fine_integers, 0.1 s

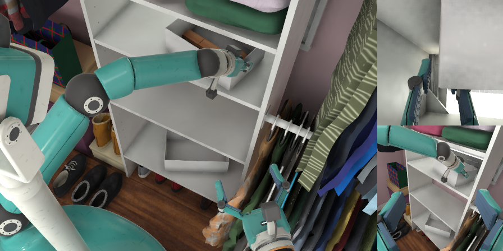R 307 -262 1272, 74 67 -7, 67 -73 15, 96. L 726 -97 1105, 77 -17 -62, 22 98 0, 26. Camera -43 -317 1937, 50 25 -83, 47 -88 1
30739,-26181,127250,-18532,-8819,-18311,9599,72619,-9672,110533,2478,22232,-1214,2584

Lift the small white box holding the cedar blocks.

30702,-26173,127264,-18518,-8827,-18315,9600,73501,-9868,109793,2471,22250,-1236,8
